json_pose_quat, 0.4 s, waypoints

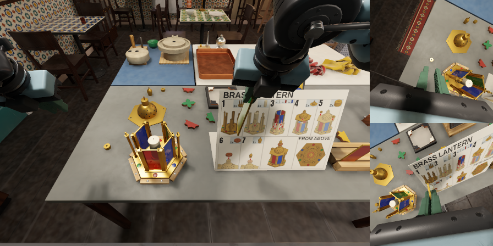R 464 -154 332, 39 -8 -92, -21 -98 0, 3. L 479 335 286, 42 7 -90, 19 -98 1, 16. Base. Head 0 47. Camera 172 0 557, 68 0 -73, 0 -100 0
{"right": {"position": [0.464, -0.154, 0.332], "rotation": [0.021, 0.974, -0.102, 0.202], "gripper": 0.003}, "left": {"position": [0.479, 0.335, 0.286], "rotation": [0.016, -0.971, -0.097, -0.219], "gripper": 0.016}, "base": [0.000, 0.000, 0.000], "head": [-0.001, 0.822]}

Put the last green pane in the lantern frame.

{"right": {"position": [0.463, -0.003, 0.331], "rotation": [-0.014, 0.977, 0.060, 0.203], "gripper": 0.000}}
